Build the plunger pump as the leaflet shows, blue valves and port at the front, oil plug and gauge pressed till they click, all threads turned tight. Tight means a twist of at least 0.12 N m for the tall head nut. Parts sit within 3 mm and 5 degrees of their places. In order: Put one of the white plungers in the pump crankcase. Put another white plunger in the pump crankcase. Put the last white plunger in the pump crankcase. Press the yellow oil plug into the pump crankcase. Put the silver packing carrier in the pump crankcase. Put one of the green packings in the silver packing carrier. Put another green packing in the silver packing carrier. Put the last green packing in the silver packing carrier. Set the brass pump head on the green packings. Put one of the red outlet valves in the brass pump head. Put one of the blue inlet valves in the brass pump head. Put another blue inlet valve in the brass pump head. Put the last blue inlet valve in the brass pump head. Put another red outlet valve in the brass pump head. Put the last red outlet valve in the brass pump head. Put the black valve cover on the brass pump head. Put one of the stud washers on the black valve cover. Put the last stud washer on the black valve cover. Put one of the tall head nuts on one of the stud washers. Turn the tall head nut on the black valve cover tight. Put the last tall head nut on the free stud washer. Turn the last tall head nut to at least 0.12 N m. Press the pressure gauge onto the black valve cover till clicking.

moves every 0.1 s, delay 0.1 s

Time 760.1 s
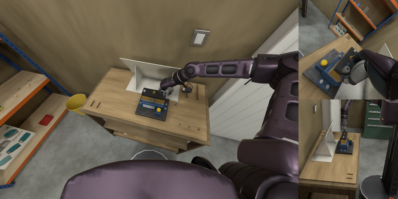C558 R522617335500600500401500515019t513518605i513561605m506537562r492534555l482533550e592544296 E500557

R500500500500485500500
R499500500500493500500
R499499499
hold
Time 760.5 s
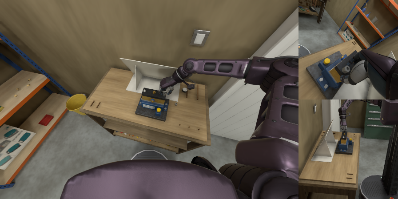C558 R523617335500600500400500497019t513518605i513561605m506537562r492534555l482533550e591549297 E500557

hold
R499500499500493500500
R499500500500486500500t500505500i500496500
R499500500500488500500
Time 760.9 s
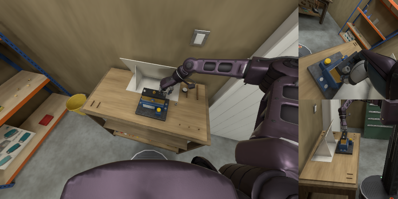C558 R523617335500600499400500491019t513518605i513561605m506537562r492534555l482533550e591549297 E500557

Rt500505500
Rt500505500i500496500
Rt500504500
Rt500504500i500498500
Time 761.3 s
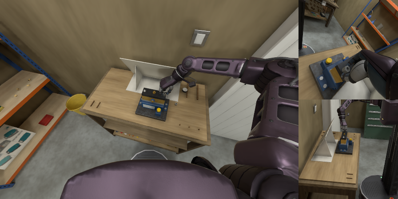C558 R523617335500600499401500483010t513524605i513557605m506537562r492534555l482533550e589551298 E500557

Rt500504500i500501500
Rt500505500
Rt500505500
Rt500505500
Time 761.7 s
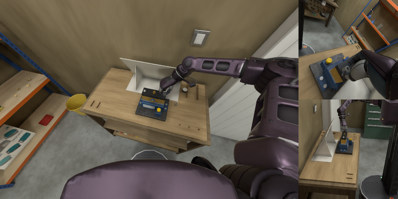C558 R523617335500600499401500483006t513529605i513557605m506537562r492534555l482533550e589551298 E500557

Rt500507497i500492498
Rt502519491i503480493m500500498r500500498l500500498
Rt504529483i505470486m500500497
R498499499t505531482i506469484r500500497l501500498
R498499498501502500500t504531483i505469485m500500497l501501498
R498499498501513500500t504530483r500500498e506493495
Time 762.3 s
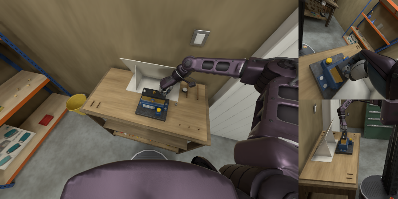C558 R523617335500600499401500484001t513532604i513555605m506537559r492534553l482533548e589551298 E500557

R498499499500525500500m500500497r500500498l500500498
R499499499500532500500t505531482r500500498l500500498
R499500499500533500500
R499500499500532500500m500500498r500500498l500500498e504484494
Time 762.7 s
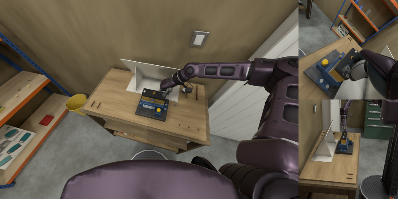C558 R523619335500600500402500519001t511532604i514554605m506537556r492534550l482534545e592548296 E500557

R498499499500531500500e505494494
R498500499500532500500
R498500500500533500500t510531482m500501498r499501499l500501499
R499499501500534500500
